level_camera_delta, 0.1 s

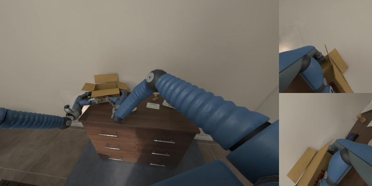R -254 524 763, -70 8 71, 71 3 71, 142, tips 27 -9 198, 37 160 199, 7 159 199, -22 159 194. L -408 511 711, 73 4 68, 68 0 -73, 142, tips 26 9 198, 37 -159 200, 7 -159 200, -22 -159 194. Camera 634, 0 55 83, 100 0 0

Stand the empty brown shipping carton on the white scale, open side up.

R501484494501499500496t500499500i500496501m500497501r500500500 L508484494501503500498t500500500i500503500m500502500r500500500
